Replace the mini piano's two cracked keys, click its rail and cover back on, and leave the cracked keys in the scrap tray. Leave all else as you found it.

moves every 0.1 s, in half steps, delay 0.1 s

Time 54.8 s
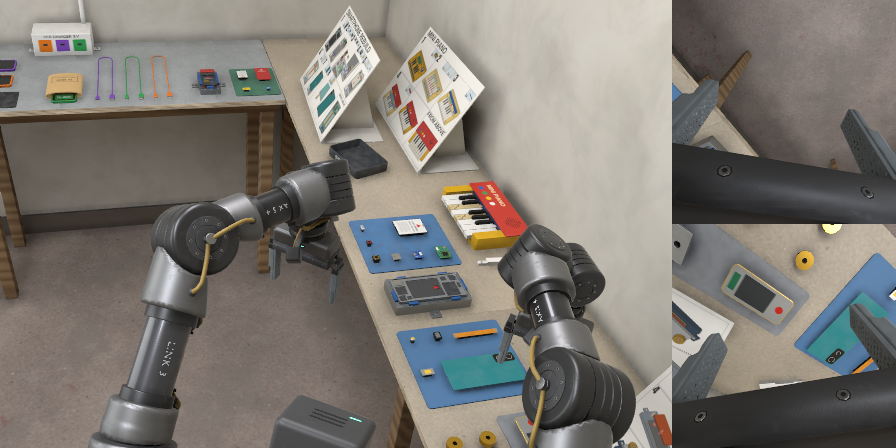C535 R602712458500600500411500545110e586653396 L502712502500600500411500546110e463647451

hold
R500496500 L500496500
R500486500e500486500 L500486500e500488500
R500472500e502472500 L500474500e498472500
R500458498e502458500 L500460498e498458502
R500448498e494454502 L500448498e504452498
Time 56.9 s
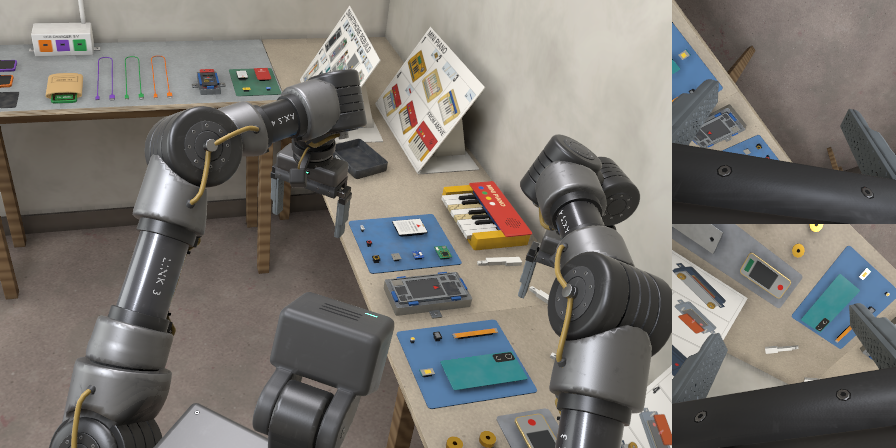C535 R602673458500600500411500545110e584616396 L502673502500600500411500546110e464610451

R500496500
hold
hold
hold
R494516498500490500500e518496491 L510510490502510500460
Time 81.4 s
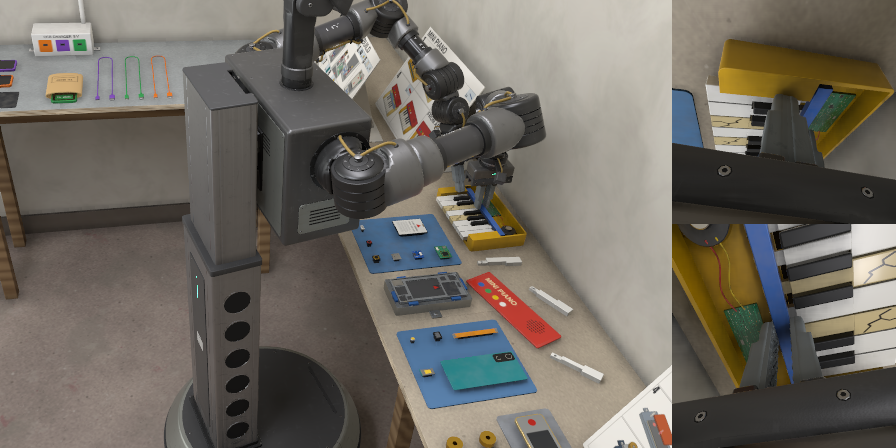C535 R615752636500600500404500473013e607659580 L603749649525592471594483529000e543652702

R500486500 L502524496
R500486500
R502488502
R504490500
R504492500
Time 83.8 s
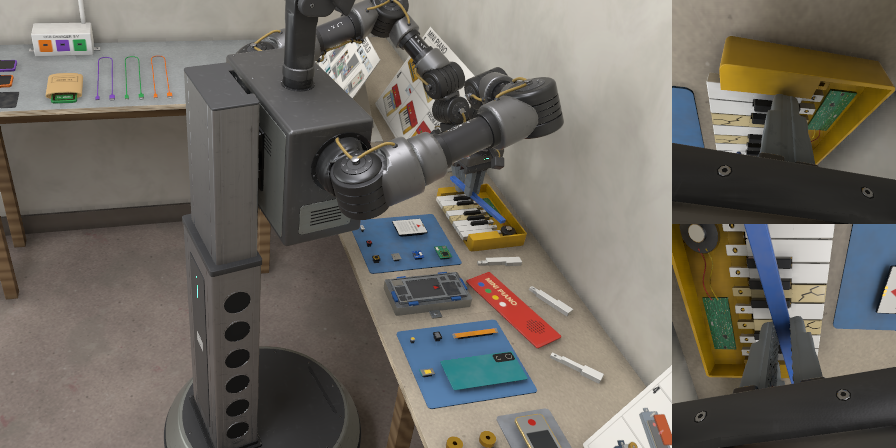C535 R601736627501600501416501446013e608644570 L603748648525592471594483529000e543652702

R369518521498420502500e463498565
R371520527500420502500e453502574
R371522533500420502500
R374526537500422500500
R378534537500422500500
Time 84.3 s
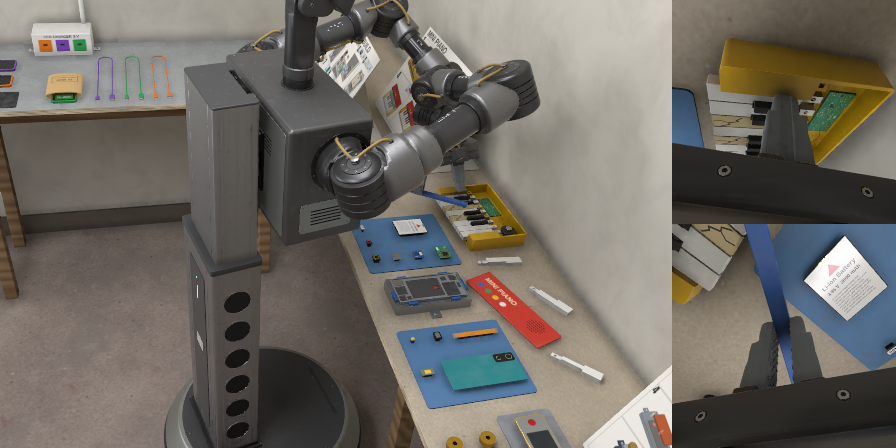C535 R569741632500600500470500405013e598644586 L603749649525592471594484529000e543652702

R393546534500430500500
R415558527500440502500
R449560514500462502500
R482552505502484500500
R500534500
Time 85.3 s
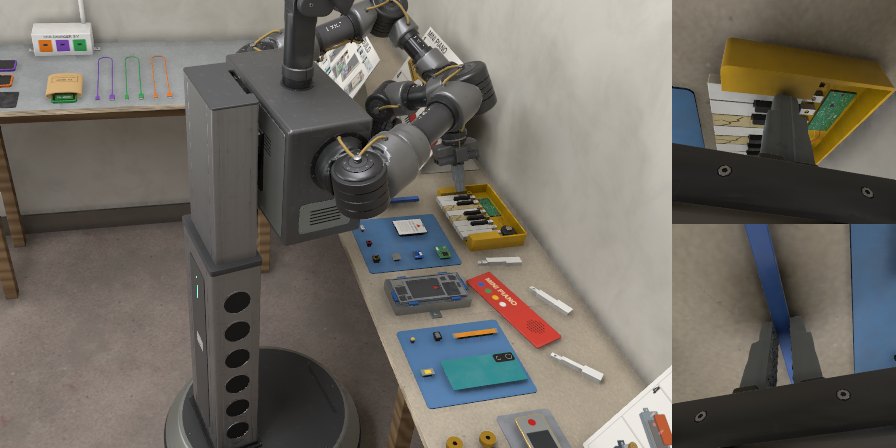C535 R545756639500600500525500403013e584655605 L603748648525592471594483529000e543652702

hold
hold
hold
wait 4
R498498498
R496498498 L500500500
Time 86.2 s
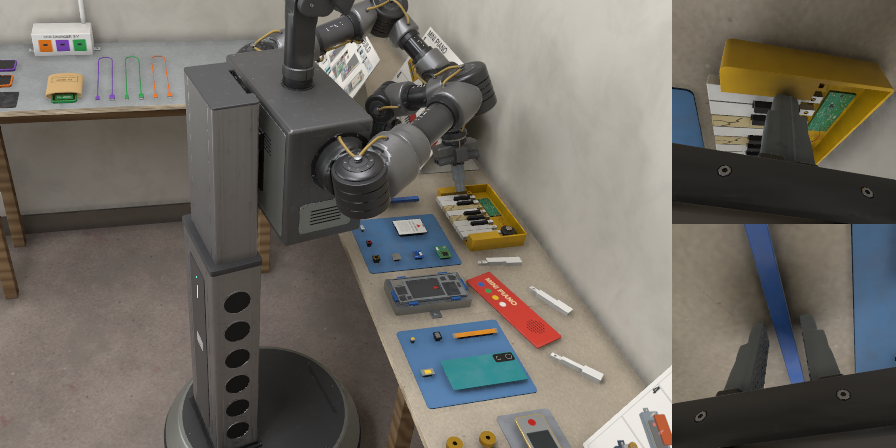C535 R545757640500600500525500403030e584655605 L603749649525592471594483529000e543652702

hold
hold
hold
R502480498500496500540e498476496
R510460494500490500540
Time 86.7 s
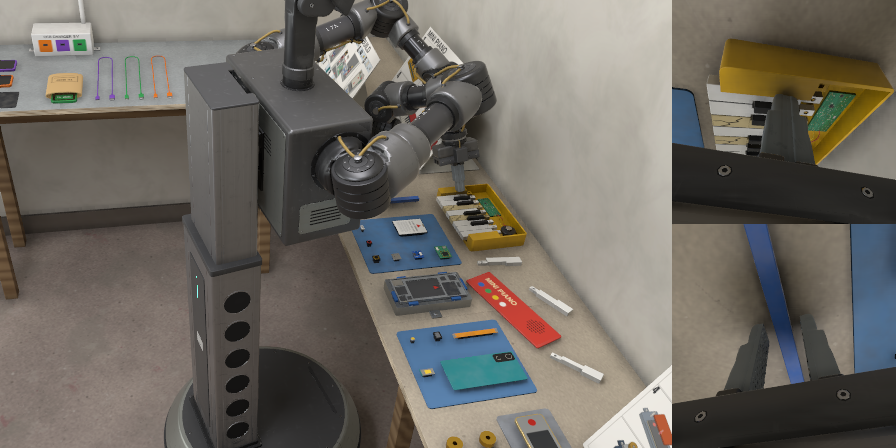C535 R544756639500600500525500403030e584655605 L603749649525592471594483529000e543652702

R539450476500474500540
R570456453500458500540
R597470436500448500540
R609484426500444500535 L502498498
R611494427498442500500 L500482500
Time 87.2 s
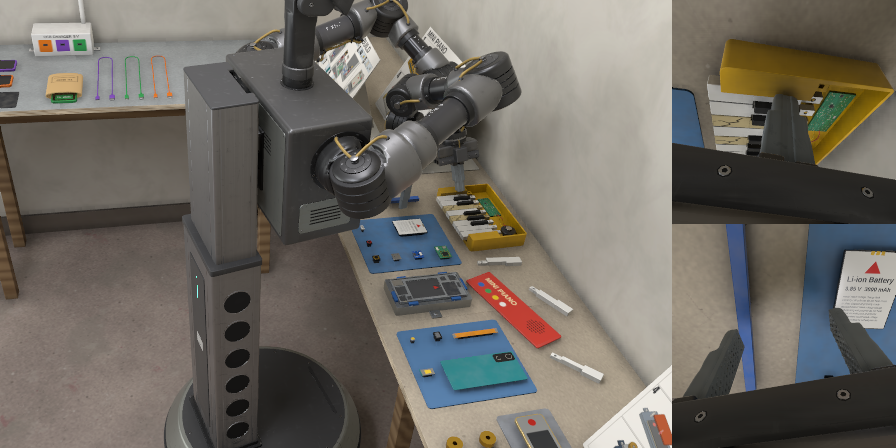C535 R559747630500600500553500415084e592645594 L603749649525592471594483529000e543652703

R611496427498442500500e560478402 L498464498500500500540e494470496
R611496427498442500500e552480402 L496458490508500506540
R613494425500440500500e548482396 L495464476517500515540
R613496423500440500500e542486396 L498484458525500521540
R615496423500440500500e534488397 L498502448529498525540
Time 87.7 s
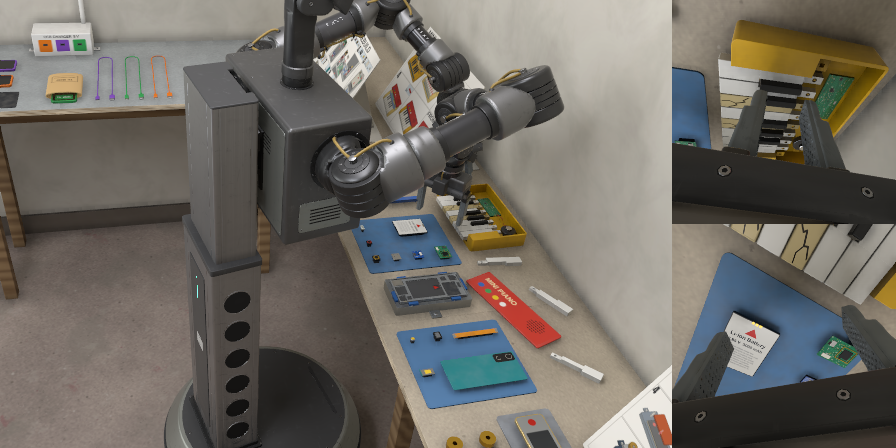C535 R587746612500600500587500451098e607640569 L602741646520595477595487528038e544644697

R613496425500442500500e530498399 L496514446527498525540
R611496428500442500500e528510401 L494512452525498523535
R605500430500444498500e528526403 L495514468519500517500
R597504436500448498500e521530417 L497516480516500511500e522518443
R572514451500460500500e514528445 L498512492508500506500
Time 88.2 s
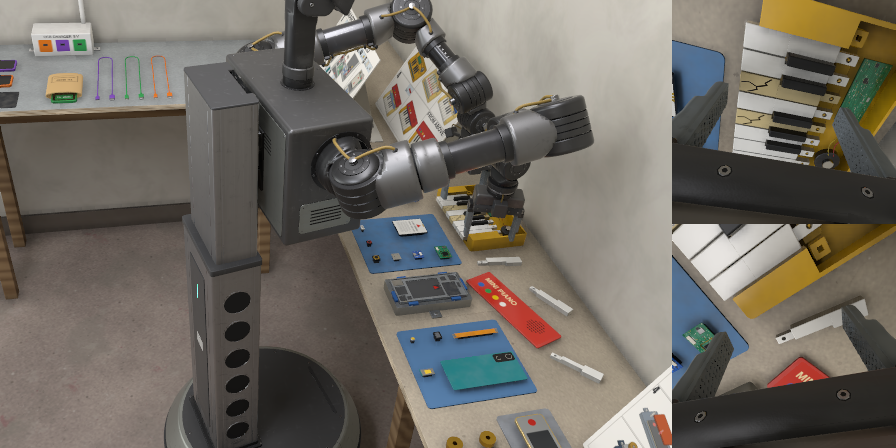C535 R614745593500600500600500498098e615641544 L601744635502600498596499527094e555642671

R545520472498472500500e509524472 L498506498
R520516489498484498500e506520488
hold
hold
hold
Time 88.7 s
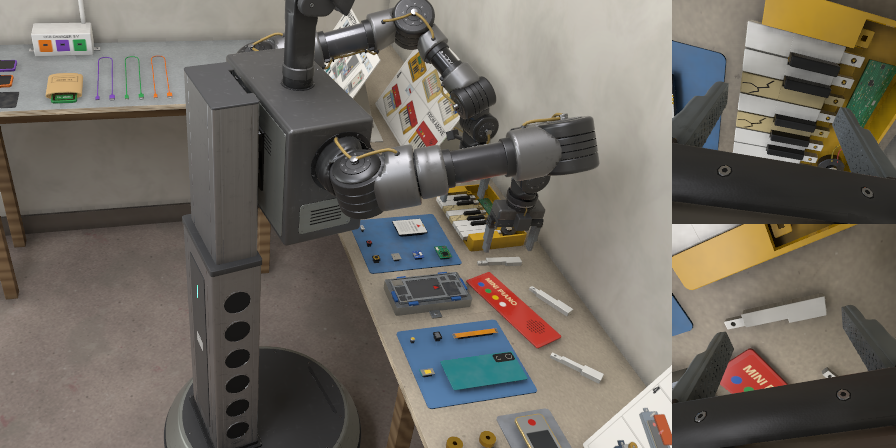C535 R622748588500600500599500515098e617646536 L601745634500600500596500527094e557644667

hold
L500516502
L500530502500502500500
L498536500e510538506
L500530500e508534508
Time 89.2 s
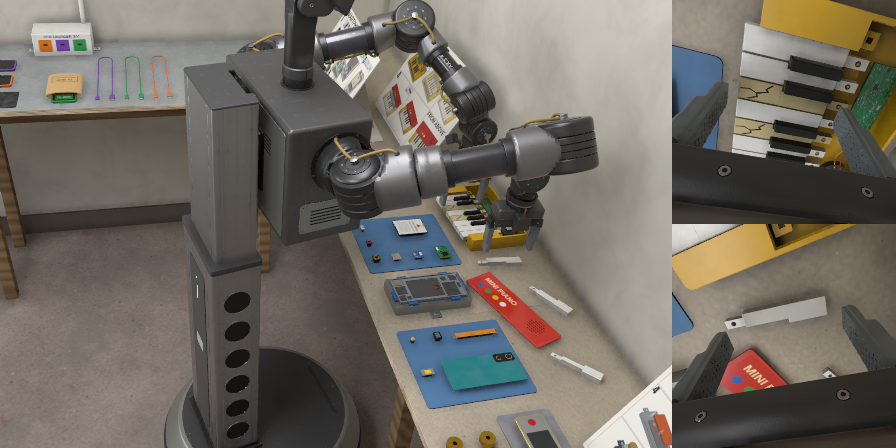C535 R622748588501600500599500515098e617646536 L601749635500600500596500527094e557647667

L500520500e504524508
L500512500
hold
hold
hold
L500500500500500500489
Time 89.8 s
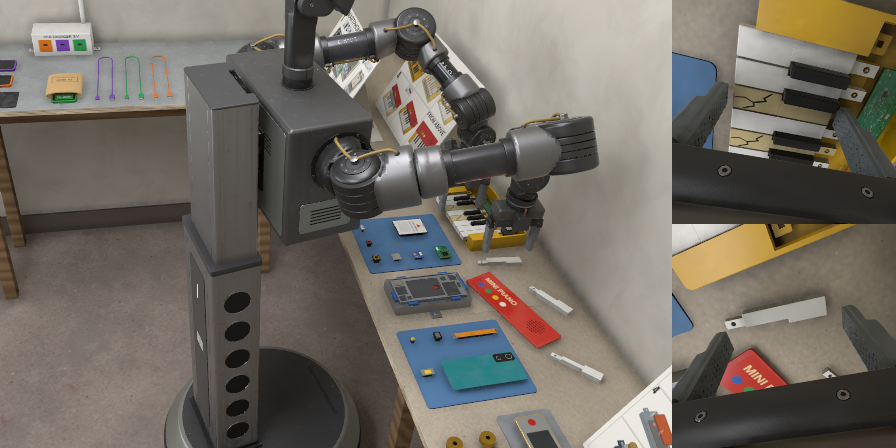C535 R622748588501600500599500515098e617646536 L601753634500600500596500527094e558652669

hold
hold
L498500500
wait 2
L500498500500500500497
L500492500
L498488500
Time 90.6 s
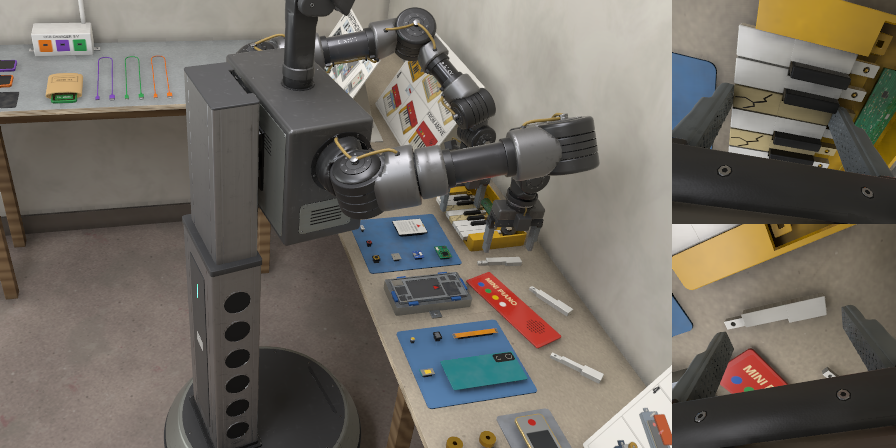C535 R622748588500600500599500515098e617646536 L601753634500600500596500527085e558652669

L498486500
L500484500
L500478500
L500470500
L500460500
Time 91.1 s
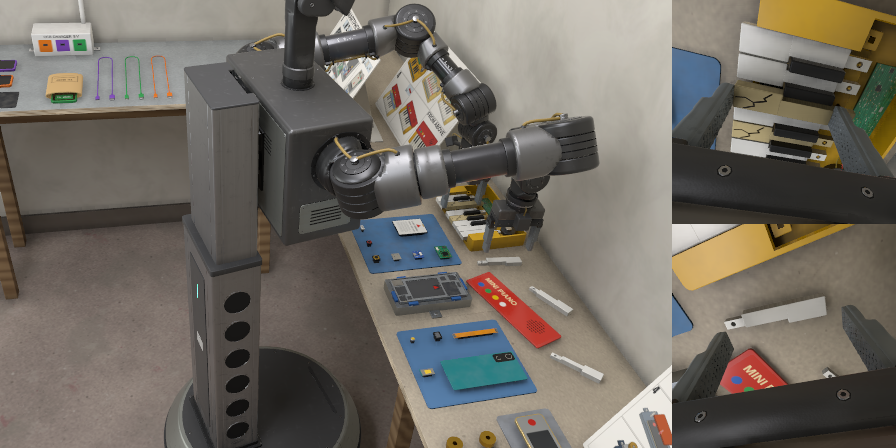C535 R622748588500600500599500515098e617646536 L601749634500600500596500527085e558649669

L500464500
L500478500
hold
hold
hold
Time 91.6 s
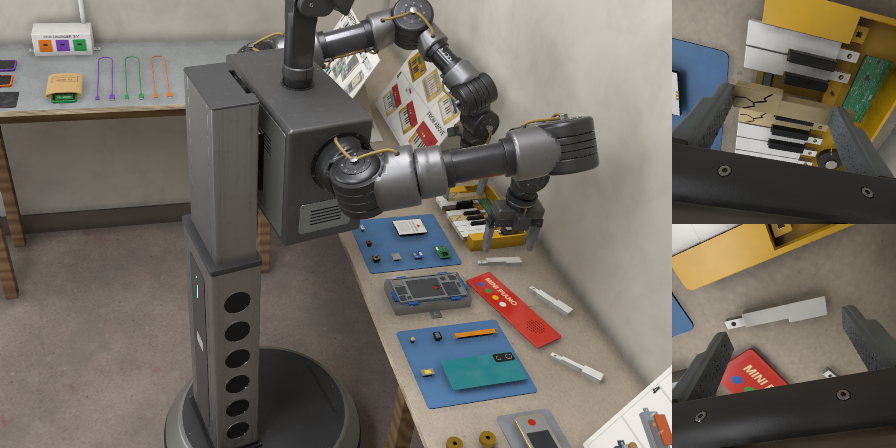C535 R622748588501600500599500515098e617646536 L601743634500600500596500527085e557645669

L484500511500508500500
L467498527500516500500
L442494546500528500500e474470557
L424494559500538500500e463464571
L409492570500546500500e453462582
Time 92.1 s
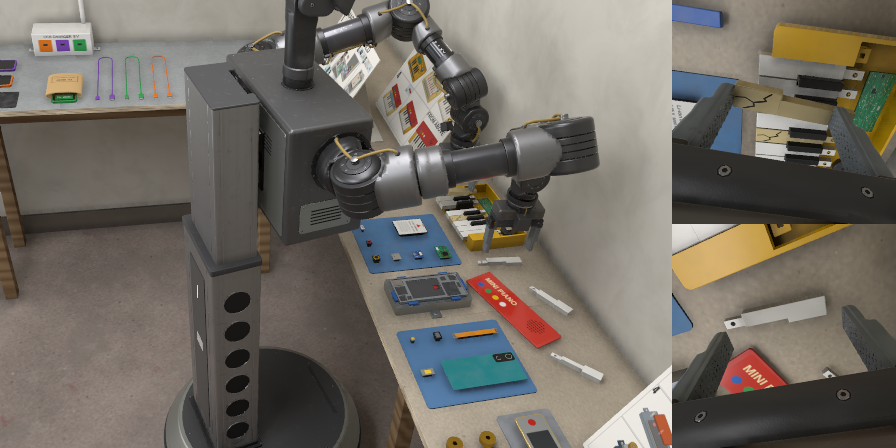C535 R622748588500600500599500515098e617646536 L593742640500600500599500513085e554642675

L403492574500548500500e444466588
L401492578500550500500e440468586
L401492576500550502500e437472581
L401492578500550502500e431474579
L399492578500550502500e424492589
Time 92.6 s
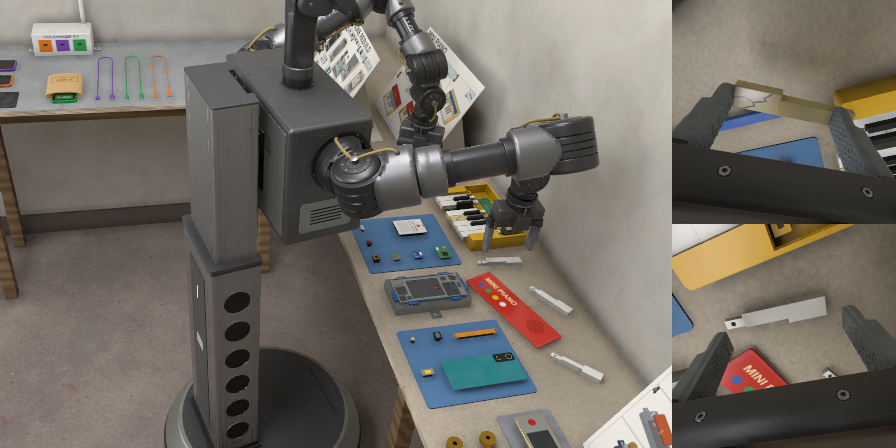C535 R622748588500600500599500515098e617646536 L570740659500600500596500472085e540634696

L399492578500552500500e416504595
L401492578500550500500e408518596
L401494580500550502500e398524594
L401496578500550502500e392526584
L409508570502548500500e397542578
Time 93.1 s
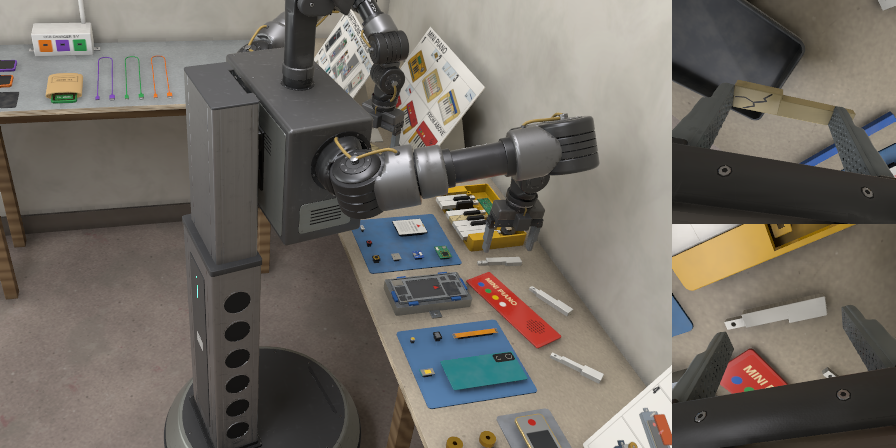C535 R622748588500600500599500515098e617646536 L545739679500600499575499434085e519635720

L422520559502542500500e411548562
L448532540500530502500
L475536521500518502500
L494526506502508500500
hold
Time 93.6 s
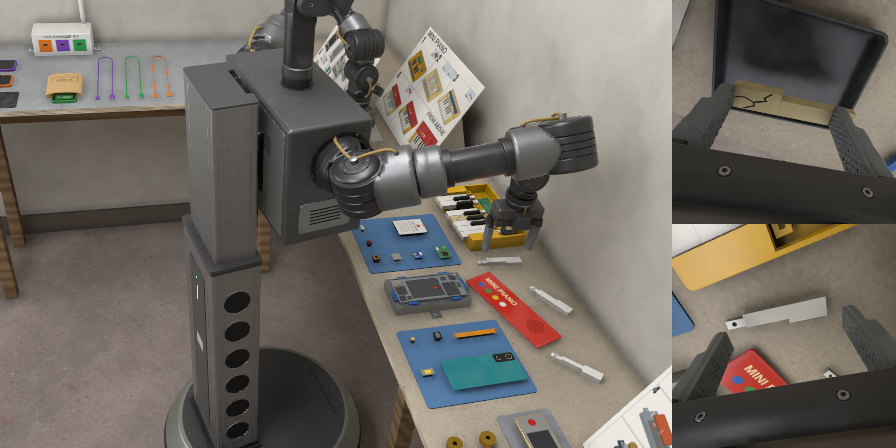C535 R622748588501600500599499515098e617646536 L531745690500600500554500416085e500645733

hold
hold
hold
L502522502
L504542502
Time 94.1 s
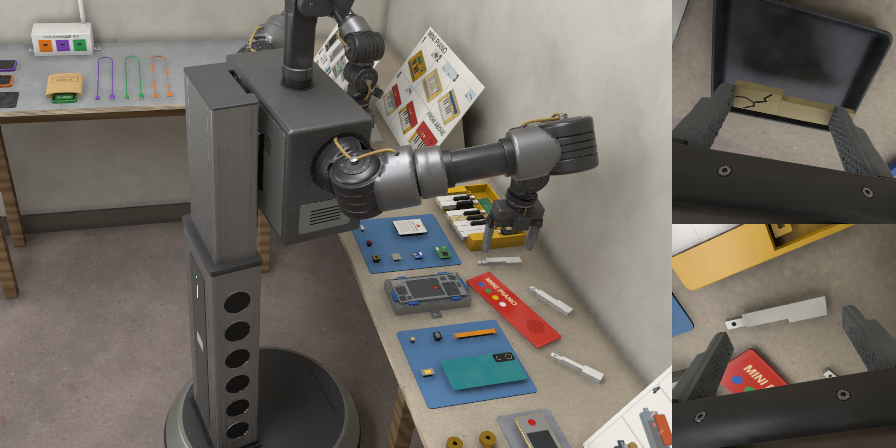C535 R622748588501600500599499515098e617646536 L531746690501600500554500416085e501646733

L502550502e512550508
L502542502498502500500e504552508
L500528500e500538508
L500516500500500500500
hold
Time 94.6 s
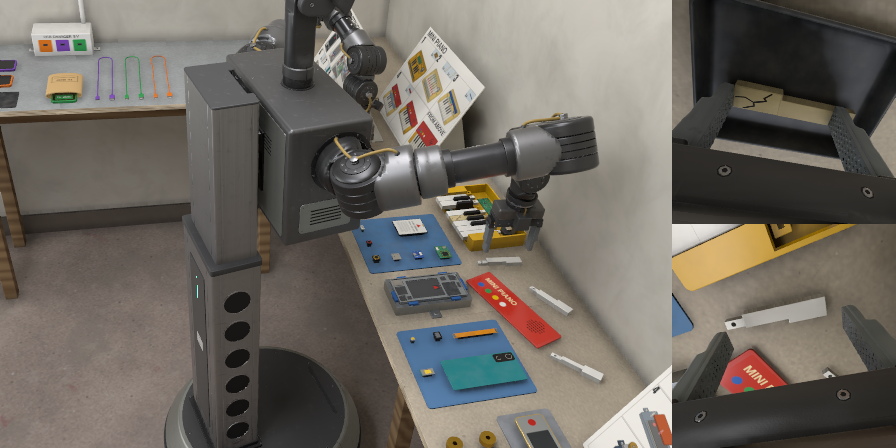C535 R622748588501600500599500515098e617646536 L532755690500600499553500415085e503656735

L500502500500500500509
L500500500
hold
hold
hold
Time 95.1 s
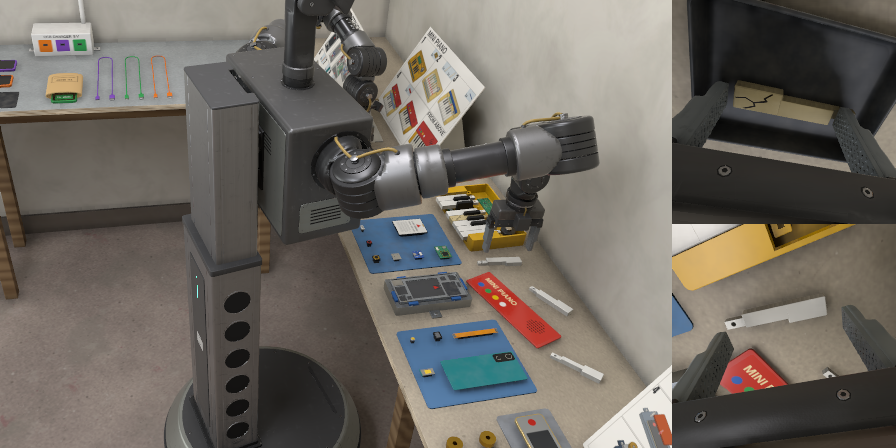C535 R622748588501600500599500515098e617646536 L532756690500600500553500415094e503657735

hold
R500518498
R500534498
R500542498
R502536500
R500524500
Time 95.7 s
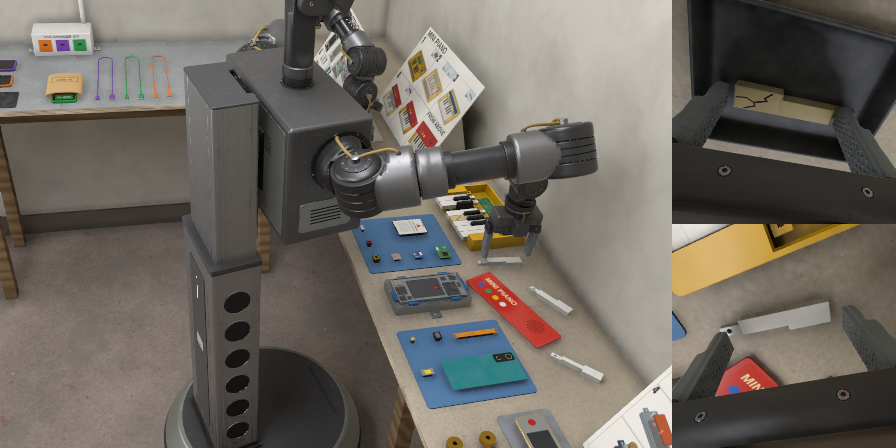C535 R622753588500600500599500515098e618650537 L532756690500600500553500415094e503657735

R498514500
hold
hold
hold
R500500500502500500485
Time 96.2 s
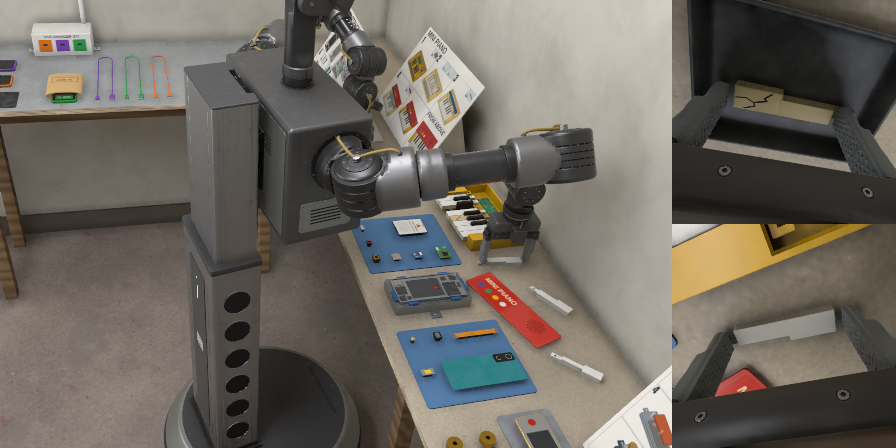C535 R622757588500600500599500515098e619652537 L532756690500600500553500415094e503657735

hold
R500500498
hold
R500498500
R500492500
